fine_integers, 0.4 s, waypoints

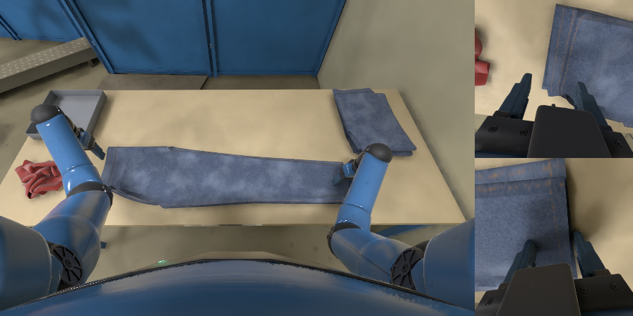R 455 -434 816, 0 8 -100, 0 -100 -8, 60. L 521 558 921, -1 0 -100, 0 -100 0, 66. Base. Head 0 60. Camera 97 0 1641, 50 0 -87, 0 -100 0
45536,-43427,81556,-30622,0,27,6001,52142,55819,92091,31414,49,-106,6601,0,0,0,0,10492

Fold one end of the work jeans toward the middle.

45512,-43002,81294,-30633,5,26,5002,52157,55822,92090,31415,49,-107,6601,8,5,0,-22,10489
